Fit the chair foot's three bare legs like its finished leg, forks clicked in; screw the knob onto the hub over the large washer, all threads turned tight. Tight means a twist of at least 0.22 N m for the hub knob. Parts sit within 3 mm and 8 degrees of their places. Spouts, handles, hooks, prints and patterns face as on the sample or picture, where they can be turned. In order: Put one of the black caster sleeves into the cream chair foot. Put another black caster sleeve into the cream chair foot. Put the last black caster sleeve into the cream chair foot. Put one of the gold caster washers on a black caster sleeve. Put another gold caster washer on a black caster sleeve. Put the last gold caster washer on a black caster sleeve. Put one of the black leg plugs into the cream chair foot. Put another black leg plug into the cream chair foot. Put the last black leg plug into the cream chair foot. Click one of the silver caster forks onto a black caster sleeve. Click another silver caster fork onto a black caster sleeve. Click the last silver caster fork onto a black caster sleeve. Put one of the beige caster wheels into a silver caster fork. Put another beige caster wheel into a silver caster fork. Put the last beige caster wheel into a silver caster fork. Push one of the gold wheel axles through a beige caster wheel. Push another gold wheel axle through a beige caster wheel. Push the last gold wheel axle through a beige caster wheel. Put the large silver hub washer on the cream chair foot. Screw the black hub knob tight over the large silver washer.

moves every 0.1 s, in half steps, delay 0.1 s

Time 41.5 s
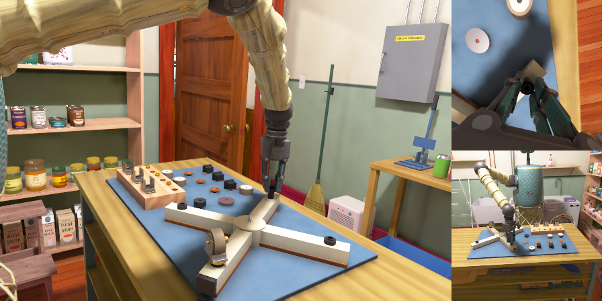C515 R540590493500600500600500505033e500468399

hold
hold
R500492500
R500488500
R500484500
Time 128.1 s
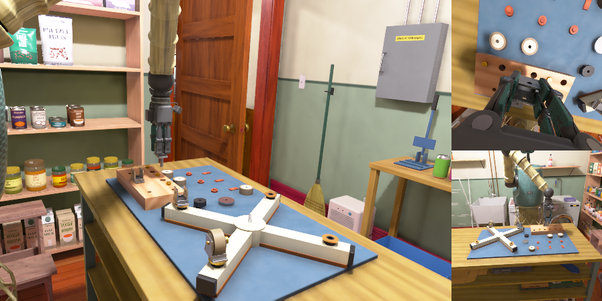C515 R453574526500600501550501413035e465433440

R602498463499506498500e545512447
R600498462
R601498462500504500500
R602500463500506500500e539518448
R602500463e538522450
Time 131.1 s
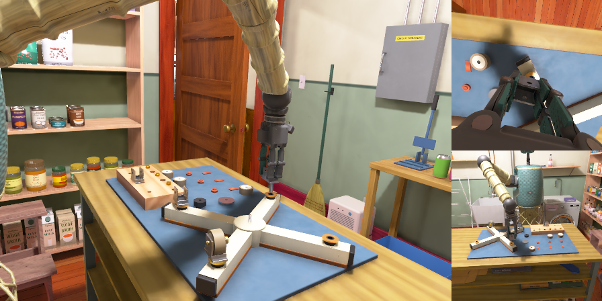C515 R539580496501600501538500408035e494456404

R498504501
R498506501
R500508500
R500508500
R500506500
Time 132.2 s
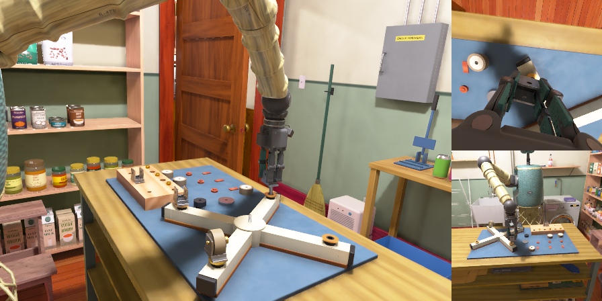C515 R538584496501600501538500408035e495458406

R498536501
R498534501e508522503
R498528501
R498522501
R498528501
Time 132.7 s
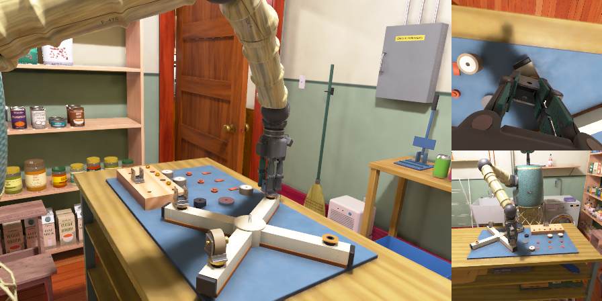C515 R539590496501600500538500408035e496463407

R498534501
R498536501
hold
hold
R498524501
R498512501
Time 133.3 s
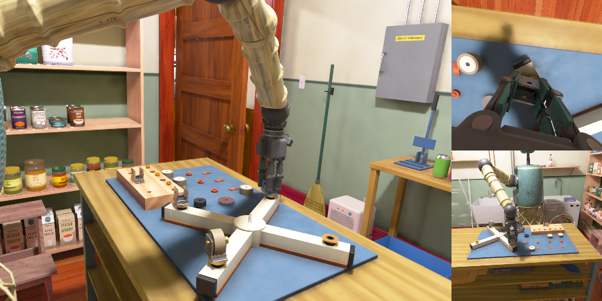C515 R539590496501600501538500408035e496463407

R498500501
R498490501
R498488501
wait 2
R498492501
R498498501500502500512
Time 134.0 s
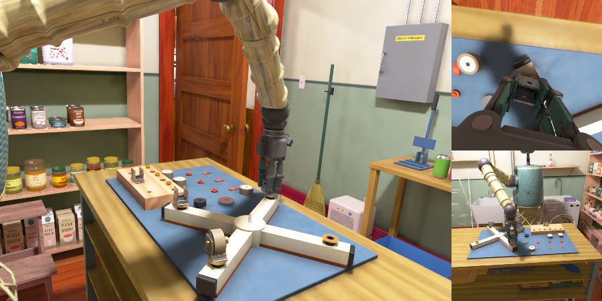C515 R539590496501600501538500408035e496461407

hold
R500500500
hold
hold
hold
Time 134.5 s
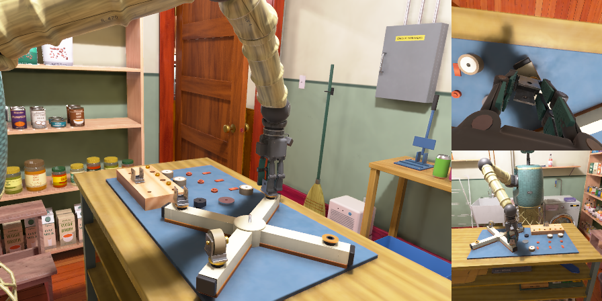C515 R539590496501600501538500407047e496462407

hold
R498486501
R498472501e498488487
R490452503500498500500
R475442503
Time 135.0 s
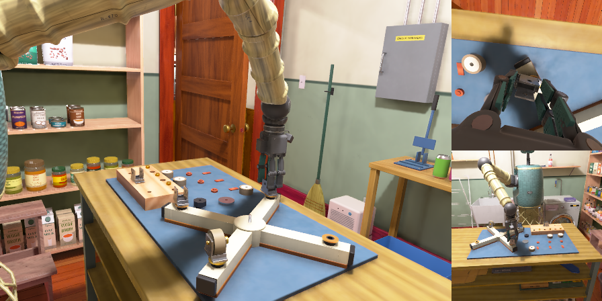C515 R538584496501600501538500408047e495459405

R448448512500498500500
R422466518500496500503
R404482522500494500500e478462509
R395492522499494503500
R393496523499496503500
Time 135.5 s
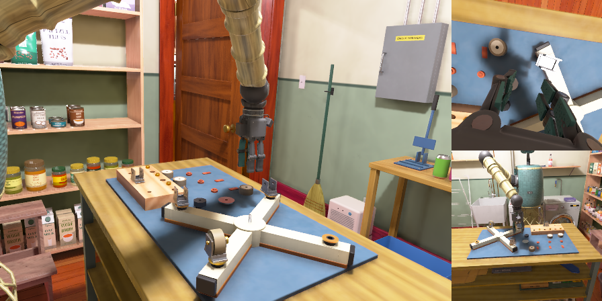C515 R517576501501600501542500409050e489446407

R392496524500496500500
R390496525500494500500e471466532
R391498522499494503500e474474533
R393500523499496503500e469474537
R393500523498496501500e465474542
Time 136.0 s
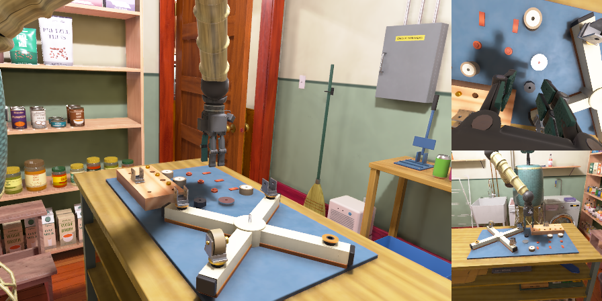C515 R487576507501600500545500411050e480437417

R392500524500494500500
R392500524501494502500
R392504521499494503500
R393504523501494502500e458482552
R393506523500494500500e457486552
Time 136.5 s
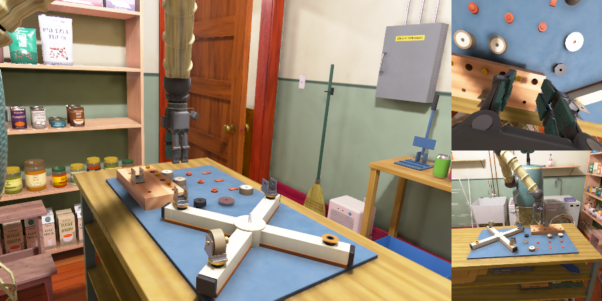C515 R458576513500600500550500414050e467430431

R393512523e455490558
R397520521499496503500e452496561
R409526520501494502500e454502560
R431536514
R455544509500498500500
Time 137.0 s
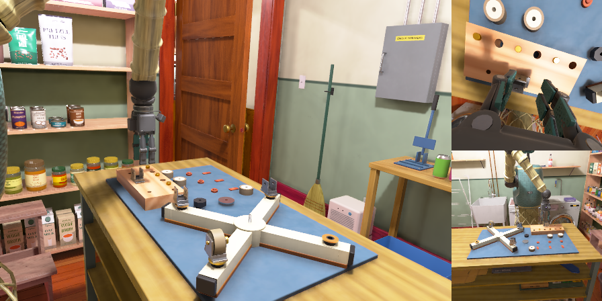C515 R432583518501600500554500416050e454429448

R480548505
R495544503
R500532500501500502500
R501520497
R500508500e507508501
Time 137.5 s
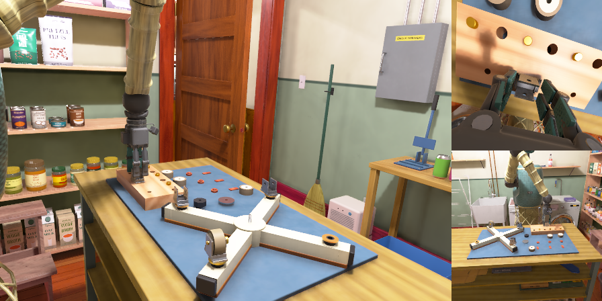C515 R430593518500600500554500416050e452434456

R498502501
hold
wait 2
R500502500
R500506500
R500508500
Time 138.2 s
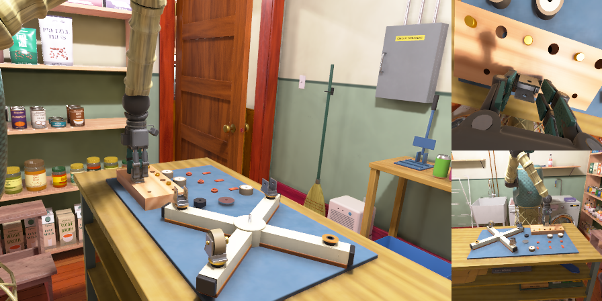C515 R429594519500600500554500416050e452435457

R498506501
R498504501
hold
hold
R500498500500500500460
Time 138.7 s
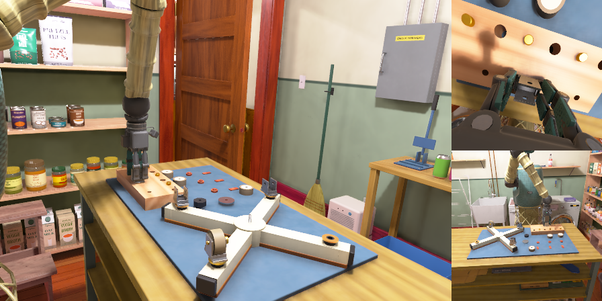C515 R429595519500600500554500416050e452436457

R499498498500500500460
R499500498500500500460
R500500500500500500464
hold
hold
hold
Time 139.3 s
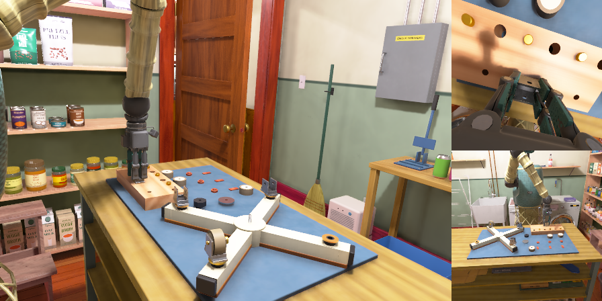C515 R429595519500600500554500416035e452435457

hold
R500490500
R500476500
R500456500
R499442498e508472463
R503442496e511472459
R507450496e511476463
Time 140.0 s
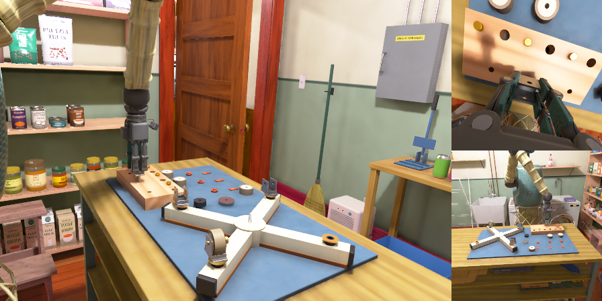C515 R429585518500600500554500416035e453429450

R521462488e516482461
R536474478e524488457
R558482463500502500500e534492446
R574484451500504500500e541492433
R584486443500504500500e543494428
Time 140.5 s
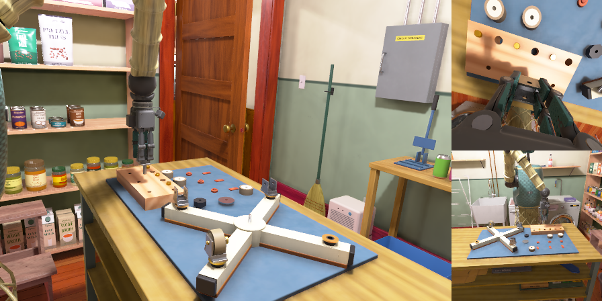C515 R440576512500600500553500415035e461425436

R588488444500504500500e543498428
R588492444e543502428
R587496442499504498500e539504430
R587496442499504498500e536506429
R587496442499504498500e534510428
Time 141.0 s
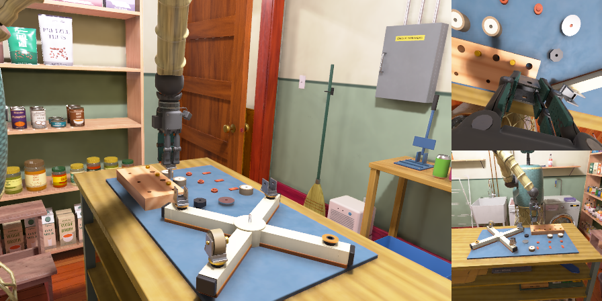C515 R464574496500600500550500413035e473426415

R590498443
R590498443500504500500
R590498443e527514429
R587498442499504498500e527518431
R587498442499504498500e525520432
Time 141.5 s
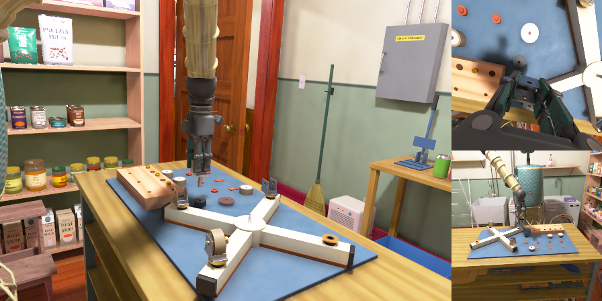C515 R489574480500600501548501412035e481430394

R588498444499504498500e522520436
R588500444499504498500e519522439
R587500442499504498500e518522440
R587500442500504500500e517524443
R586500444500504500500e516524446
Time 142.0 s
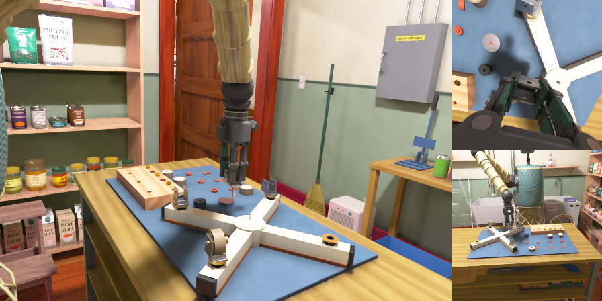C515 R513574464500600500544500410035e487437376

R588500444e515526448
R588500444499504498500e512528452
R585500443e512528456
R587502442499504498500e512530461
R589502441e511530463
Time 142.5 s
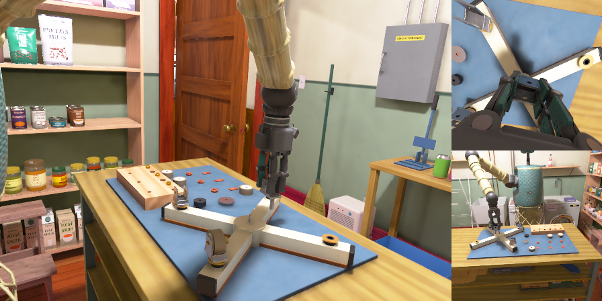C515 R538574449500600500541500409035e491445363

R586504444499504498500e511532468
R583506446
R576508450499504498500
R561512461
R544514472
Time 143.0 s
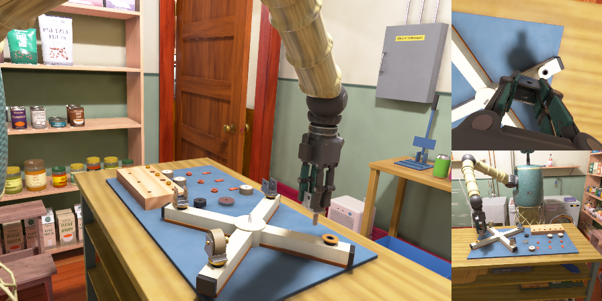C515 R561576434500600500538500408035e494454357

R524512486
R509510496
R500504500e504510494
Re503506492
R500498500
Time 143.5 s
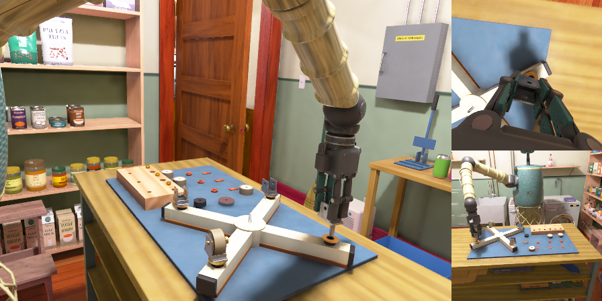C515 R566579431501600500538500408035e496457356

hold
hold
hold
R496496502
hold
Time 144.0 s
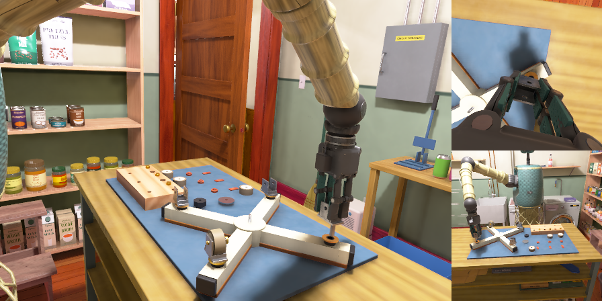C515 R566579431501600500538500408035e496457356

hold
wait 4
R499500503
R497502504
R496502502
R498504501
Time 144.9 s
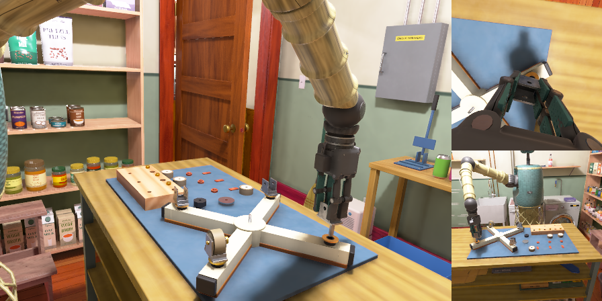C515 R565580431501600500538500408035e496457356

R498506501
R498508501
R498506501
R498506501
hold
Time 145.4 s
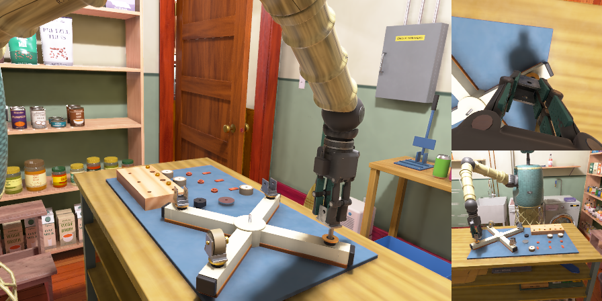C515 R565582431501600500538500408035e496458357

hold
hold
R498512501
R498526501
R500534500
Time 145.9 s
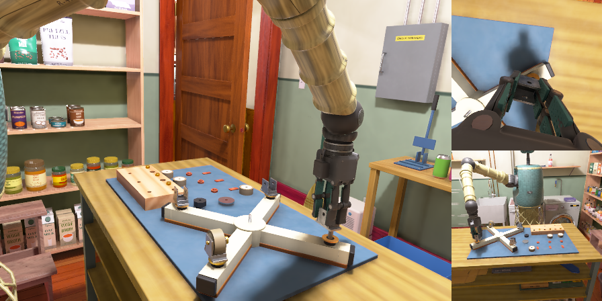C515 R565585431501600500538499408035e497460358

R500532500
R498528501
R496522502502502499500
R496526502
R496532502
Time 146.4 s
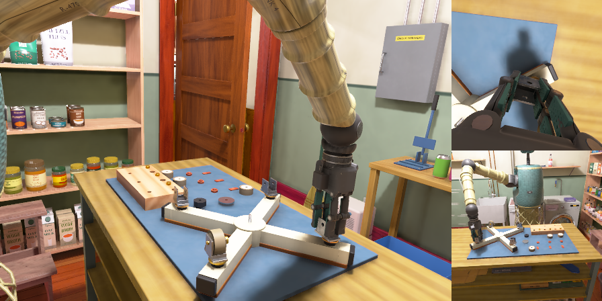C515 R565590431501600500538500408035e498462360

R498534501
hold
hold
R498522501e503512496
R496512502e501508493
R496500502
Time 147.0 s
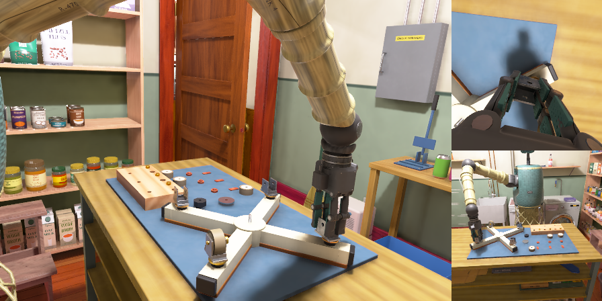C515 R565590431501600500538500408035e498462359

R497490504
R497488504
hold
hold
R497492504
R499498503500500500512
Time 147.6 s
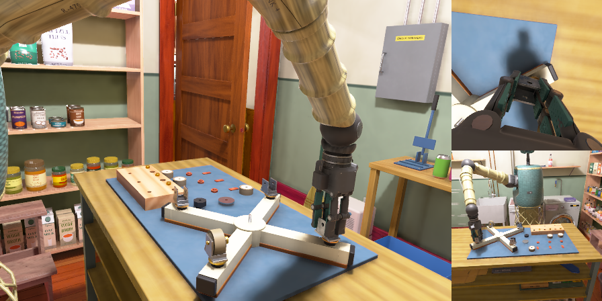C515 R565590431501600500538500408035e498462358

hold
hold
hold
hold
hold
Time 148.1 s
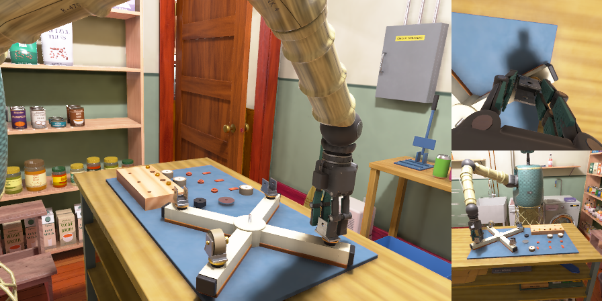C515 R566590431501600500538500408047e498462359

hold
R498486501
R498470501
R495450509502502499500
R490438520501502497503e486468494
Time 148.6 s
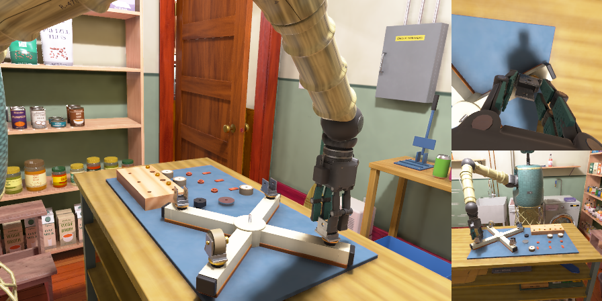C515 R565584431501600501537501407047e496458358

R480442545503502492500
R469456569505504487506
R463472589505506482500e483450553
R460482600506506481505
R458490601508506480500
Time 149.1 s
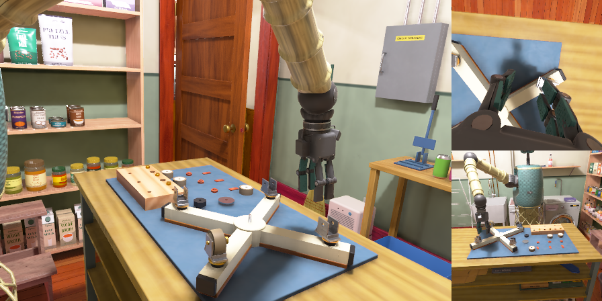C515 R557573451514599505534500406060e492446368

R459492598508506480504e476452592
R456494602506506479500e471454605
R456496602506504479500e462454619
R458498601506504481500e451454631
R457498599506506481500e444462636
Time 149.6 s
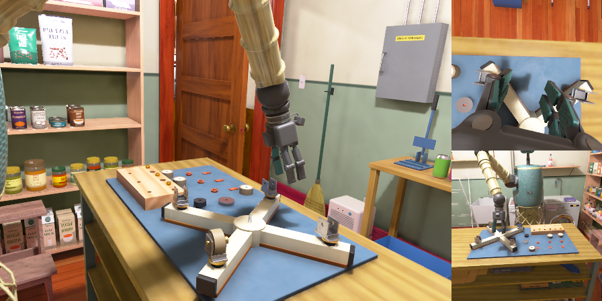C515 R546572478533594510529500404064e483433399

R457500599506506479500e449478623
R457504599506506479500e444488623
R460512595506506479500e433494635
R460514595506506479500e424502642
R460522595506506479500e423516638
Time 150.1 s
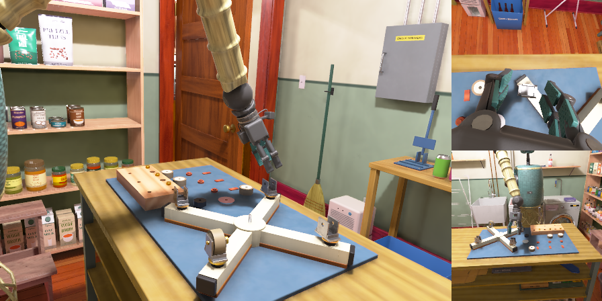C515 R534575504550586512523500403064e466430435

R461532593506506479500e427532629
R464548582506506479500e445550611
R470560575503506479500e488566575
R477568558504506480500e520576546
R487568537504504485500e536576523
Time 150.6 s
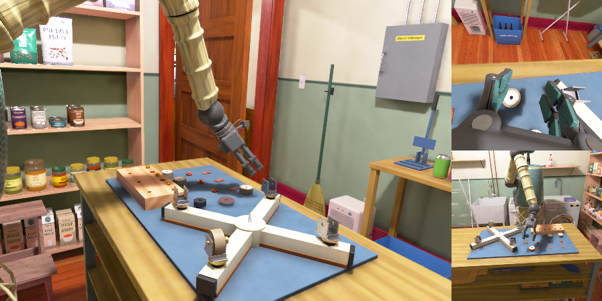C515 R525589526566574511517499402064e457445461

R492552520502502490500e532560511
R497532508502502495500
R498512501
R499504498
hold
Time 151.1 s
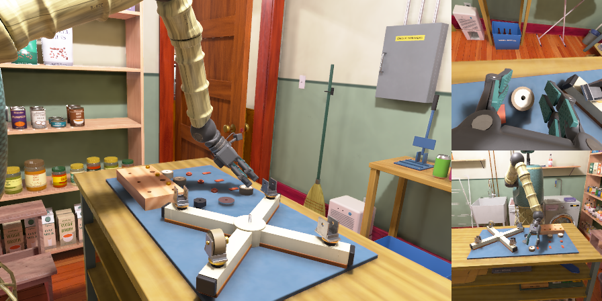C515 R524597529570571511516500401064e461454463

hold
hold
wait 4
R502500499
hold
hold
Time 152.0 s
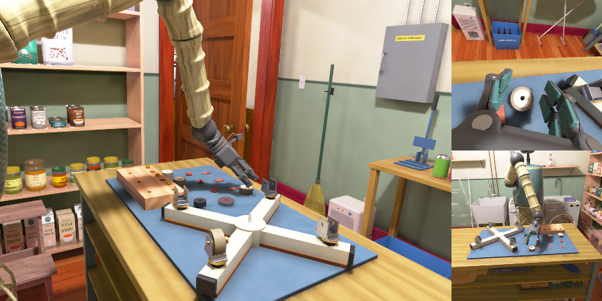C515 R524597529570571511516500401064e461454462

hold
R499508498
R497518499
R497528499
R500530500
R500526500
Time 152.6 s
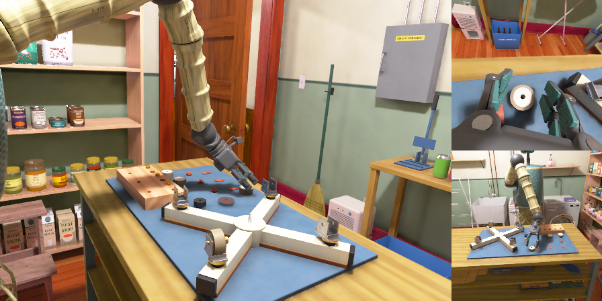C515 R524601528569571511516500401064e462458464

R497516499
R497506499
hold
hold
R500500500500500500460
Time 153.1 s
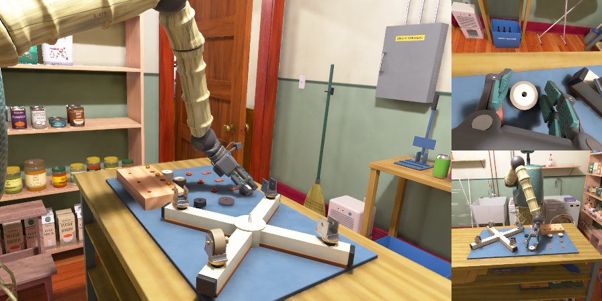C515 R524605528570571511516500401064e463460465

R500500500500500500460
R500498500500500500460
R500498500500500500460
R500500500500500500490
R498500501500500500490
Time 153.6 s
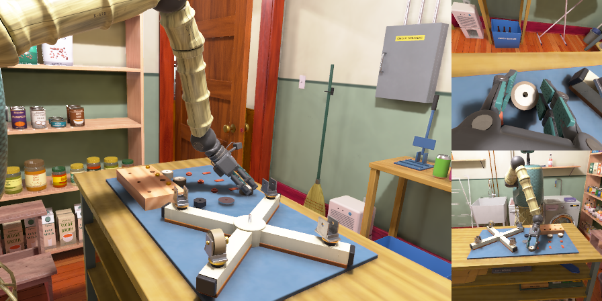C515 R524605528569571511516500401048e463460465

R498498501500500500490
hold
R500500500
hold
hold
hold
